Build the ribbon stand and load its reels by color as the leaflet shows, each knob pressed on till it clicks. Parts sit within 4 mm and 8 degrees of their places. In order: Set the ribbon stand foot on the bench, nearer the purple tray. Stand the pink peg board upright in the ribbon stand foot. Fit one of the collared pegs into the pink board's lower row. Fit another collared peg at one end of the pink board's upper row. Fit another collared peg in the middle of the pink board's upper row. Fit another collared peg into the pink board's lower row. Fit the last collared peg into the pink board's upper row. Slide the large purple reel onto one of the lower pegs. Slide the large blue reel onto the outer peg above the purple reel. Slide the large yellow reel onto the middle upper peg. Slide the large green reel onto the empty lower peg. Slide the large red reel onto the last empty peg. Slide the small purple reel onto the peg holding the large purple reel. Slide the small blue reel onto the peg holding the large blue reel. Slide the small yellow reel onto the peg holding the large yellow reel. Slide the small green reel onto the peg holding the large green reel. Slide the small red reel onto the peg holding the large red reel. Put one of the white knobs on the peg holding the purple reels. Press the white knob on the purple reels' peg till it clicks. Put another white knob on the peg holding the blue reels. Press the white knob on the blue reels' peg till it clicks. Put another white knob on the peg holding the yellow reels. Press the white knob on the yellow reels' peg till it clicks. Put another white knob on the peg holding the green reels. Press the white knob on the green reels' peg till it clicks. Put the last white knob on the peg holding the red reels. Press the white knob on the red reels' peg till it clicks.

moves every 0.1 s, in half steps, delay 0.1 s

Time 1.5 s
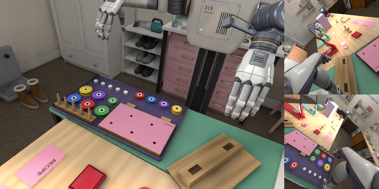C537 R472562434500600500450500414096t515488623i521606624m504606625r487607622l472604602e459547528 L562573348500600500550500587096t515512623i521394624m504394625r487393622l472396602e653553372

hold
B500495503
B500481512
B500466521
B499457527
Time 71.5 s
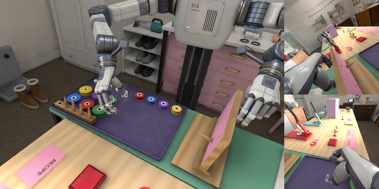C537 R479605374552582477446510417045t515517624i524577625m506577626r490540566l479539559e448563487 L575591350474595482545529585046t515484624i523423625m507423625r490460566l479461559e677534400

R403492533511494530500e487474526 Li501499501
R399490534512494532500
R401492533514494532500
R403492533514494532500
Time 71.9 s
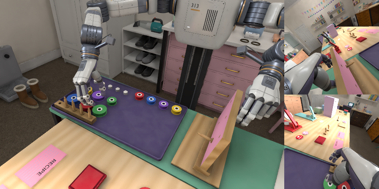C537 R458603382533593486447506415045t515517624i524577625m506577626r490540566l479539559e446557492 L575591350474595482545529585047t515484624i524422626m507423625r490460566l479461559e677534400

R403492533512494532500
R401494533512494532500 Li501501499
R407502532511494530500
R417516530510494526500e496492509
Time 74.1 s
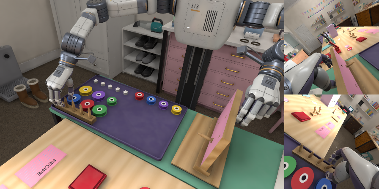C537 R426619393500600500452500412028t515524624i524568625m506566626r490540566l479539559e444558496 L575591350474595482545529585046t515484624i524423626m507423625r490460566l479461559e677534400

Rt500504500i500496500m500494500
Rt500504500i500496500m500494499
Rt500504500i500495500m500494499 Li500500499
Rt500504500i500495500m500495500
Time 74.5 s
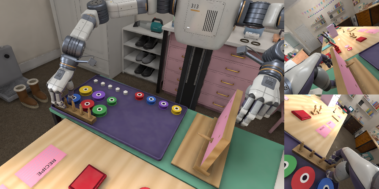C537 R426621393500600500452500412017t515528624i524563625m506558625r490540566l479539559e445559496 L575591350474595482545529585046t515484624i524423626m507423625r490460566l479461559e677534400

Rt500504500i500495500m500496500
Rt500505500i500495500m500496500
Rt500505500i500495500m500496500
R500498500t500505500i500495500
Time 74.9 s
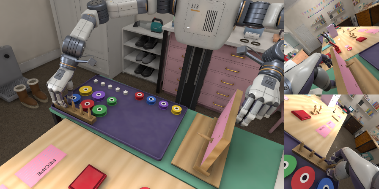C537 R426621393500600500452500412007t515533624i524557625m506553625r490540566l479539559e445559496 L575591350474595482545529585046t515484624i524423625m507423625r490460566l479461559e677534400

R500478500t499505500i500495500
R502454500t500501500i499498500
R509434496499500496500t500505498i499498498m500497498r500500499l500501499
R526432488498500490500t501509497i498497498m500496498r500500497l501500497
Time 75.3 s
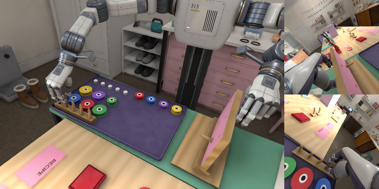C537 R426615393500600500452500412002t515535625i524554626m506551626r490540566l479539559e444557497 L575591350474595482545529585046t515484624i524423625m507423625r490460566l479461559e677534400

R552444476493504479500 Li500499500
R578464465489506470500i499495499m500497499r500500497l501500497e503494487
R589478459486506466500i499493498r500500497l501500497e505500485
R591482458486506464500e506506482
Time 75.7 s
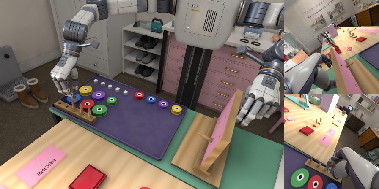C537 R439605387516598493450503413000t515538624i524556626m506548624r490540563l479539556e444555495 L575591350474595482545529585046t515484624i524423625m507423625r490460566l479461559e677534400

R593484458485506462500i498492497r500500497l500500498
R593484458485508462500t501507498r500500497l500500498
R593484460485508462500
R593484460486506464500 Li500500501
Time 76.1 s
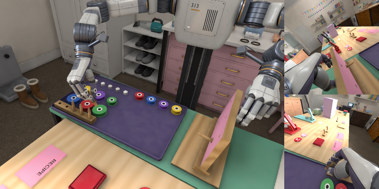C537 R459601378541590482447507416000t515538624i524555626m506548624r490540559l479539553e446557491 L575591350474595482545529585046t515484624i524422625m507423625r490460566l479461559e677534400

R593486460486506464500r500501498l500501499e511518477
R593486458485506462500e513518474
R595486457485506462500 Li500501500
R595484457483508463500t502507498r499501499l500501499
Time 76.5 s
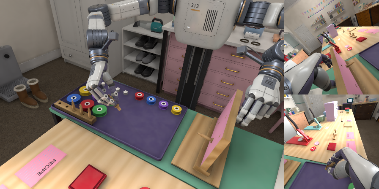C537 R480597369561573471446513417000t515538624i524555626m506548624r491540557l479540552e448561486 L575591350474595482545529585046t515484624i524422626m507423625r490460566l479461559e677534400

R595486459484508465500
R597486459485506462500
R597486459485506462500m500500501r500502499l500501499e530536462
R597488457485508462500e534538461 Li500501499
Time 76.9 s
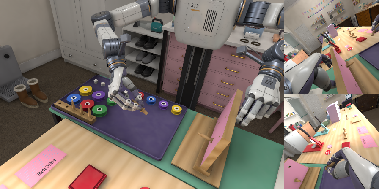C537 R500593360576552461446518418000t515538624i524555626m506548624r490541557l478541551e453568480 L575591350474595482545529585046t515484624i524423626m507423625r490460566l479461559e677534400

R597488457486508464500
R595488457486506464500
R595490457486506466500
R593498458487506472500
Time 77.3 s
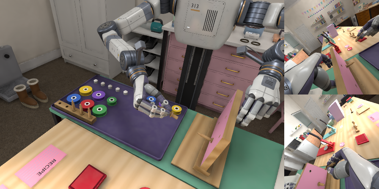C537 R521589351584526453447524418000t515538624i524555626m506548625r490543556l478542551e461577471 L575591350474595482545529585046t515484624i523424625m507423625r490460566l479461559e677534400

R583508460492504481500 Li500499500
R571516463495504489500
R554516469e550522470
R538516477e534510478
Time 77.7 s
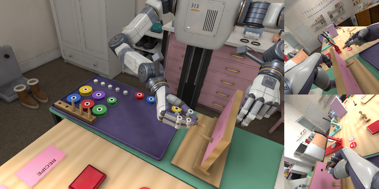C537 R537591343586513450448526419000t515538624i524555626m506548625r490543556l478542551e476589463 L575591350474595482545529585046t515484624i523423625m507423625r490460566l479461559e677534400

R518508488e518504488
Re508504498
Li501499501
hold
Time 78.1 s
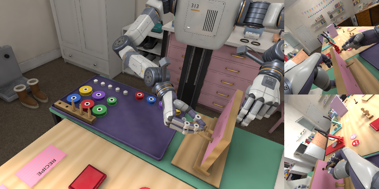C537 R541592340585513450448526419000t515538624i524555626m506548625r490543556l478542551e480590460 L575591350474595482545529585046t515484624i523423625m507423625r490460566l479461559e677534400

hold
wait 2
R506500499498504499500i499494498 Li500501500
R510502498498508499500t502506498m500501500r500500501l500500501
R512502499497510497500t502505499
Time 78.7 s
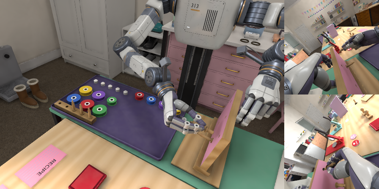C537 R542592340584513448447525419000t515538624i524555626m506548625r490543556l478542551e481591460 L575591350474595482545529585046t515484624i524422626m507423625r490460566l479461559e677534400

R510500498495512497500r500500502l501499502
R509502496t502504499 Li500501499
R507502496i498495498r500499501
R505502497r500499501l500500501
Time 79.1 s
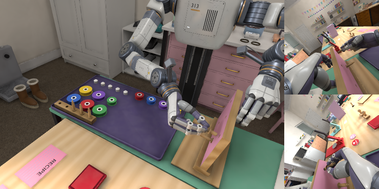C537 R544592339581510443442525422000t515538624i525555626m506548625r490543558l479541552e488598461 L575591350474595482545529585046t515484624i524423625m507423625r490460566l479461559e677534400

R503502497t502503499r500499501l500500501
Rr500500502l500500502 Li500499500
Ri499495499
R502498500
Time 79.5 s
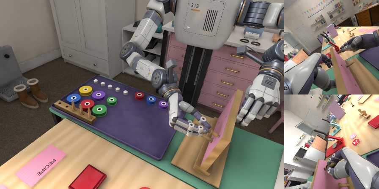C537 R544593339581510443442525422000t516537624i524555626m506548625r490542560l478541554e489598461 L575591350474595482545529585046t515484624i524423625m507423625r490460566l479461559e677534400

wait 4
Li500499501
hold
hold
R500502500497502495500
R502504500496504491500
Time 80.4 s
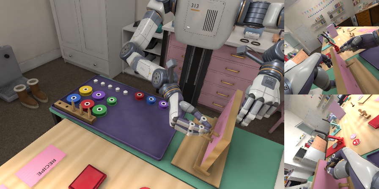C537 R544593339581510443442525422000t516537624i524555626m506548625r490542560l478541555e489598461 L575591350474595482545529585046t515484624i524422626m507423625r490460566l479461559e677534400

R504506499
R505502497
R503500497
R503500497
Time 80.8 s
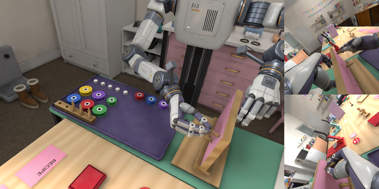C537 R545593338581506441442525423000t516537624i524555626m506548625r490542560l478541555e492601461 L575591350474595482545529585046t515484624i524422626m507423625r490460566l479461559e677534400

R505502497 Li500500499
R505500497
R503500497 Li500500499
Rt500504499m500501501
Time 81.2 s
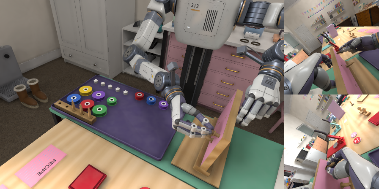C537 R546593338581506441442525423000t516537624i524555626m506548625r490542560l478541555e493601461 L575591350474595482545529585046t515484624i523423625m507423625r490460566l479461559e677534400

R500500500
hold
hold
R504502499 Li501500500
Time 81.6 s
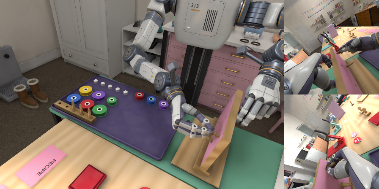C537 R546593338581506441442525423000t515537624i524555626m506548625r490542560l478541555e493601461 L575591350474595482545529585046t515484624i523423625m507423625r490460566l479461559e677534400

R507502496 Li501500501
R511502493
R511500493
R511502493
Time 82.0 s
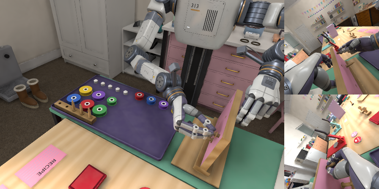C537 R547594337581506441442525423000t515537624i524555626m506548625r490542560l478541555e494601460 L575591350474595482545529585046t515484624i524423626m507423625r490460566l479461559e677534400

R509502494
hold
R502500500
hold
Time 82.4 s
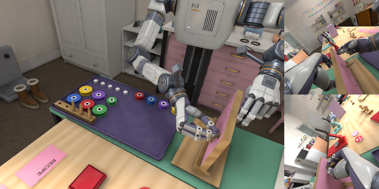C537 R549594336581506441442525423000t515537624i524554626m506548625r490542560l478541555e496601459 L575591350474595482545529585046t515484624i524423626m507423625r490460566l479461559e677534400

hold
Rt501502499i499498499
Rt500501500i500499500
Rt500498500i500502500m500502500
Rt500496500i500504500m500505500 Li500500499
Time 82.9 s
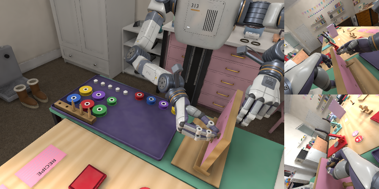C537 R549594336581506441442525423000t516537624i524555626m506548625r490542560l478541555e496601459 L575591350474595482545529585046t515484624i524423626m507423625r490460566l479461559e677534400

Rt500489500i501514501m500515501r500499501l500499501
Rt500478500i501523498m500528500r500500502l500499503
Rt500484500i499517499m500520500r500500502l501498503
Rm500514500r500500502l501499503
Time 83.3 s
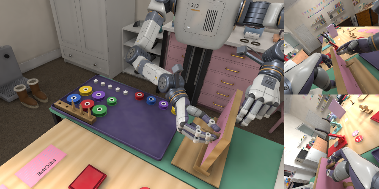C537 R549594336581506441442525423023t515527625i525568627m506563626r490541561l478540556e496601459 L575591350474595482545529585046t515484624i524423625m507423625r490460566l479461559e677534400

Rm500505500r500500502
Rr500500502l500500502 Li500500501
Rr500500502
hold
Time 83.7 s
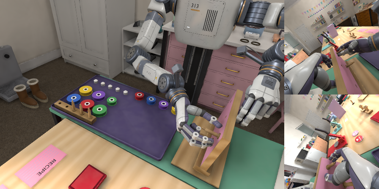C537 R549594336581506441442525423045t515517624i524577625m506577626r490541564l479539559e496601459 L575591350474595482545529585046t515484624i524423625m507423625r490460566l479461559e677534400

R489498507r500499501
R470496519
R448494531500500502500r500499501e445496529
R431492539501498506500e426484534
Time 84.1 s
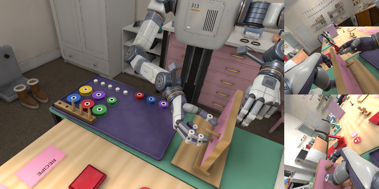C537 R545593338580506441442525423045t515517624i524577625m506577626r490541565l479539560e494601461 L575591350474595482545529585046t515484624i524423626m507423625r490460566l479461559e677534400

R419494541505496513500e410464535
R413496541511494522500e401442533
R409500540515494529500e401426531
R411502539516492533500
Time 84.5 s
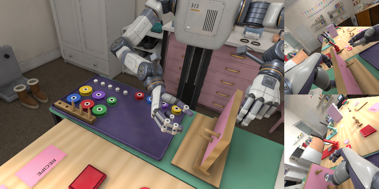C537 R529593347580518443441523423045t515517624i524577625m506577626r490540566l479539560e476595468 L575591350474595482545529585046t515484624i524423626m507423625r490460566l479461559e677534400

R409504540517490537500
R411502539516490535500
R412502537516492535500
R412504537516492535500 Li500499499
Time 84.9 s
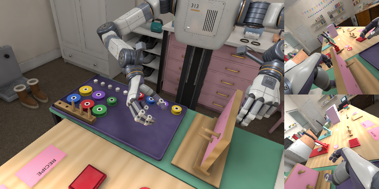C537 R510594355576544451440517422045t515517624i524577625m506577626r490540566l479539560e460579474 L575591350474595482545529585046t515484624i524423626m507423625r490460566l479461559e677534400

R412504537516490535500e462440529
R412504537516490535500
R412502537516492535500
R413504539516492535500
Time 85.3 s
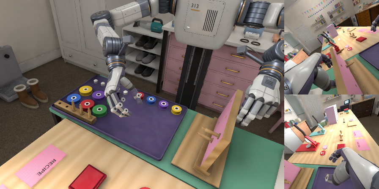C537 R491596363564567462442511420045t515517624i524577625m506577626r490540566l479539560e452567481 L575591350474595482545529585046t515484624i523422625m507423625r490460566l479461559e677534400

R414506538518492535500
R412506537518492535500
R414504536516492535500e486468520 Li500500501
R416506536516492535500e488470519
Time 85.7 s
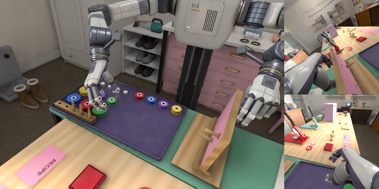C537 R472598371547585475444506417045t515517624i524577625m506577626r490540566l479539560e448561486 L575591350474595482545529585046t515484624i523422625m507423625r490460566l479461559e677534400

R414506536516492535500e490474519 Li500501501
R414506536516492535500e491478516
R416506536516492535500
R416508538516492535500
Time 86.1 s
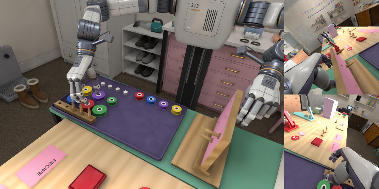C537 R454599380525596487448502415045t515517624i524577625m506577626r490540566l479539560e446555490 L575591350474595482545529585046t515484624i523423626m507423625r490460566l479461559e677534400

R418514536516494533500
R426530534513494530500
R446538525511494522500 Li501500499
R472540513505498513500
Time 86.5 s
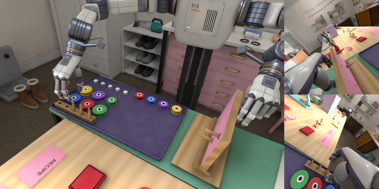C537 R437604387504600498452500412045t515517624i524577625m506577626r490540566l479539560e445554493 L575591350474595482545529585046t515484624i523423626m507423625r490460566l479461559e677534400

R490530502501500506500
R500516500
hold
hold
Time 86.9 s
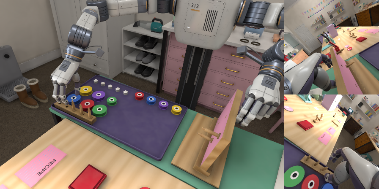C537 R435609388500600500452499412045t515517624i524577625m506577626r490540566l479539560e445556493 L575591350474595482545529585046t515484624i524423625m507423625r490460566l479461559e677534400

hold
hold
Li500499501
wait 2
R500516500t500505500i500495500m500495500
R500530500502500500500
R500538500i500495500m500494500e503506493
R500532500t500504500i500495500m500494500
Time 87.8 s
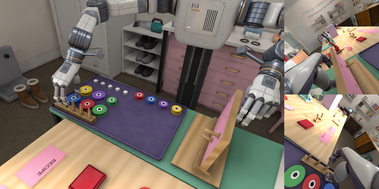C537 R435612388500600500452500412038t515520624i524573626m506574626r490540566l479539560e445557493 L575591350474595482545529585046t515484624i524422626m507423625r490460566l479461559e677534400

R500528500t499504500i500495500m500494500
R500526502i500495500m500494500
R500524500t500504500i500494500m500494500 Li500500499
R500520500t500504500i500495500m500494500
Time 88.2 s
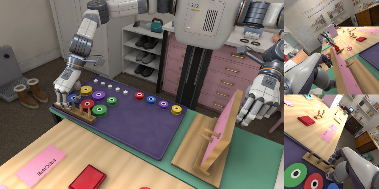C537 R435618388500600500452500412028t515524624i524568626m506567626r490540566l479539560e446558492 L575591350474595482545529585046t515484624i524422626m507423625r490460566l479461559e677534400

R500512500t500504500i500494500m500494500
Rt500505500i500494500m500494500
Rt500505500i500494500m500494500
Rt500505500i500494500m500494500
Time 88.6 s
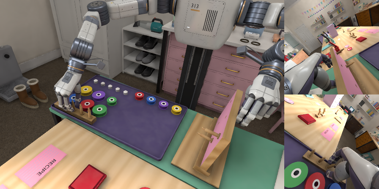C537 R435621388500600500452500412016t515529624i524561626m506559626r490540566l479539560e446560492 L575591350474595482545529585046t515484624i524423625m507423625r490460566l479461559e677534400

Rt500505500i500494500m500494500
Rt500505500i500494500m500495500
Rt500505500i500495500
R500496500t500501499i500498499m500499499 Li500500501
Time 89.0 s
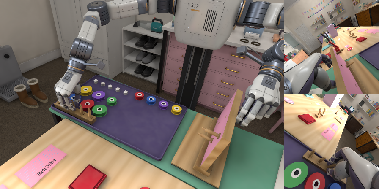C537 R435621388500600500452500412004t515534625i524554626m506553626r490540566l479539560e446560492 L575591350474595482545529585046t515484624i524423625m507423625r490460566l479461559e677534400

R500478500t500505498i499496498m500497498r500500499l500500499
R502454500500500498500t501509497i498494497m500496497r500500497l501500497
R510436498499500496500i499498498
R525432494496502491500i499499499m500498499r500500497
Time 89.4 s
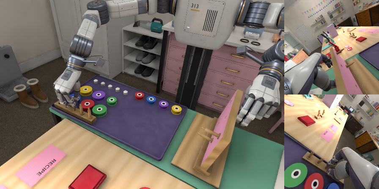C537 R435616388500600500452500412001t514534624i524550626m506550625r490540565l479539559e445558492 L575591350474595482545529585046t515484624i524423626m507423625r490460566l479461559e677534400

R553446490491504479500r500500497l501501497
R576462484489506470500i500499499e499490502
R591478483487506464500t503509497i500499499r500500497
R596480480486506464500i500499499r500500497l500500498
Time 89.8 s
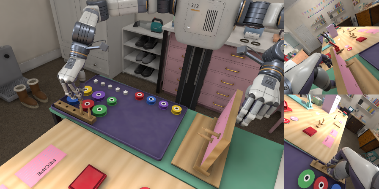C537 R445605386513599495450502413001t514535624i523550626m506550625r491540561l480540555e445555493 L575591350474595482545529585046t515484624i524423626m507423625r490460566l479461559e677534400

R596484482486506464500 Li500501499
R596484482485506462500r499501497l500500498
R596484482485506462500
R596484482485506462500e504516493
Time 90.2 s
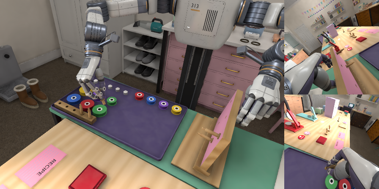C537 R466601382538591483448506415001t514535624i524550626m506550625r491540558l479540553e445558493 L575591350474595482545529585046t515484624i524423625m507423625r490460566l479461559e677534400

R596486482485508462500i499499499r500501499l500501499e506518490
R596484480485508462500e508524490
R596486482486506464500e511528485
R596486482486506464500i500499499r500502499l500501499
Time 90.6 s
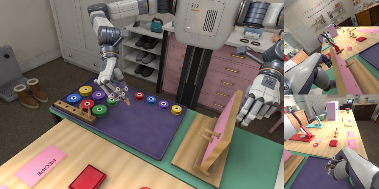C537 R487597377559576472445512417001t514535624i523550626m506550625r490541557l479541552e447562491 L575591350474595482545529585046t515484624i524424625m507423625r490460566l479461559e677534400

R598486481486506464500 Li500499500
R598486481485506462500 Li500499501
R598488481485508462500
R596488482486508464500
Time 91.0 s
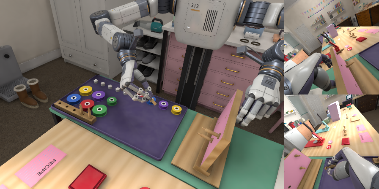C537 R508593373574555462446517418001t514535624i524550626m506550625r490543556l478542551e450570487 L575591350474595482545529585046t515484624i523423625m507423625r490460566l479461559e677534400

R598486481484506465500
R600488479484506465500e555576471
R597492477486506466500e567580468
R596498473489506470500e577582468
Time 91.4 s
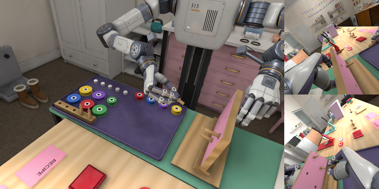C537 R529590369583530454447522418001t515535624i524550626m506550625r490543556l478542551e459584481 L575591350474595482545529585046t515484624i523423626m507423625r490460566l479461559e677534400

R585508470493504479500e578570465
R573514469495504489500e570550467
R555518473
R538516479t503510497i499499499m500499500 Li501500499
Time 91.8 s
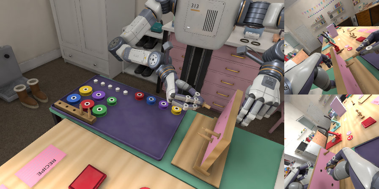C537 R547590363586514450448526418001t515535624i524550626m506550625r490543556l478542551e475598474 L575591350474595482545529585046t515484624i523423626m507423625r490460566l479461559e677534400

R520510489500500500500
hold
R500500500
hold
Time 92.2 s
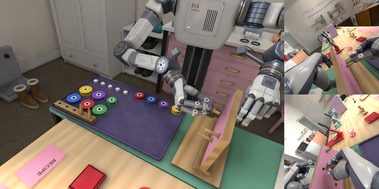C537 R552592360585514450448526419001t515535624i523550626m506551625r490543556l478542551e480601471 L575591350474595482545529585046t515484624i524423625m507423625r490460566l479461559e677534400

hold
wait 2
R503500497500498500500t503509498i500499499
R506500492t503508498i500499499r500500501l500500501 Li500500501
R508500492500496500500
